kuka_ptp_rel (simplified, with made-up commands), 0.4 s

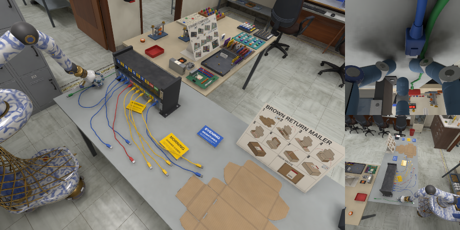R joints 8 58 14 104 27 -24 -91, 666 24 20, 65 -2 -76, 41 85 32, 22, tips 0 -19 146, 17 9 147, -16 10 147. Torso joints 587. Base. Camera 198 -1026 944, 51 39 -77, 68 -73 8

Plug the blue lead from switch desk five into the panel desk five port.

PTP_REL {A1 -0.41, A2 -0.89, A3 0.77, A4 3.63, A5 -0.34, A6 -2.90, A7 1.28}
GRIP(22.1)
